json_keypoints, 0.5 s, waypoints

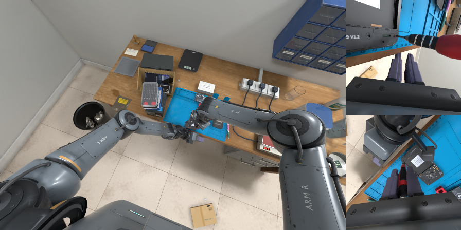R 487 -50 99, 0 0 -100, 56 83 0, 19. L 435 -108 -13, 15 -80 -59, -6 -60 80, 12. Camera 213 19 886, 34 12 -93, 34 -94 0
{"right": {"points": [486.6, -50.2, 218.7, 475.6, -66.4, 98.7, 497.6, -34.0, 98.7]}, "left": {"points": [416.8, -12.8, 57.6, 434.3, -118.0, 0.2, 436.2, -98.6, -25.6]}}

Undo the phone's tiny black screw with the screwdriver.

{"right": {"points": [486.6, -50.2, 219.8, 480.2, -57.9, 99.8, 493.1, -42.6, 99.8]}, "left": {"points": [416.2, -12.9, 57.4, 433.7, -118.0, 0.0, 435.6, -98.7, -25.8]}}
